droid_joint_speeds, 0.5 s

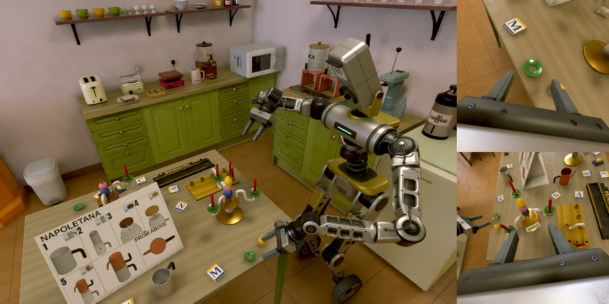R joints 84 60 -56 127 -110 86 49, 463 -196 342, 68 18 -71, 25 -97 0, 56. L joints 52 42 -64 89 -128 42 15, 596 159 69, 62 -37 -69, -51 -86 0, 68. Torso joints 419. Base. Camera 963 670 914, -34 -76 -55, -90 43 -3

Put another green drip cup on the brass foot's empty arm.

[0.00, 0.00, 0.00, 0.00, 0.00, 0.00, 0.00, 0.49, 0.02, -0.23, -0.04, -0.36, 0.02, -0.12, -0.14, 0.38, 0.000, 0.000, 0.000, 0.000]
